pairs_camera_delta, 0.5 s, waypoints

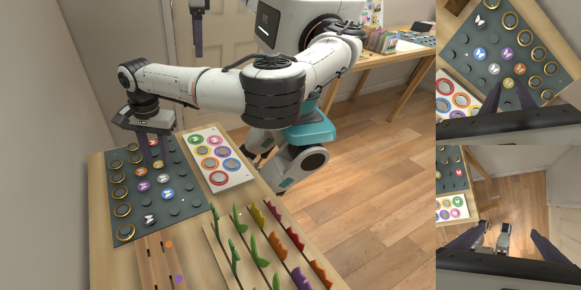R -76 -367 793, -2 75 66, -14 -66 74, 128. L -178 43 624, -2 75 67, -98 -14 12, 42. Base. Camera 1285, 2 -75 -67

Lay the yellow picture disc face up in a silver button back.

R: position x=+0 y=+0 z=+0 | L: position x=-1 y=+8 z=+8 rotation rx=+0.1 ry=+0.0 rz=+0.0 grip=-14 | base forward=+0 left=+0 turn_left=+0.0
